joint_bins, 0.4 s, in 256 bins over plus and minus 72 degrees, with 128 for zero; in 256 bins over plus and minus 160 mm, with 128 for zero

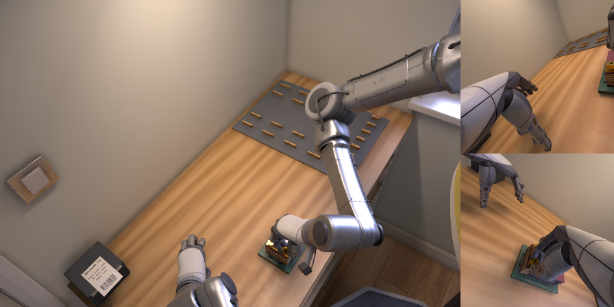R joints 49 20 -101 116 17 -111 140, 414 -8 81, 0 0 -100, 89 -46 0, 10, tips 16 37 134, 25 65 135, 7 62 135, -11 46 61. L joints 29 37 -51 93 71 -31 -21, 610 87 66, 5 -33 -94, -54 79 -31, 104, tips 9 10 133, 25 -112 135, 6 -113 135, -11 -113 131. Torso joints 906. Base. Camera 342 416 956, 28 -60 -75, -94 -33 -9

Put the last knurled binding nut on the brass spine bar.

132 131 123 132 124 135 121 29 131 119 131 129 134 130 128 131 129 128 128 128 128 128 128 128 128 128 128 255 128 128 128 128 128 128 128 128 128 128 128 128 128 128 128 128
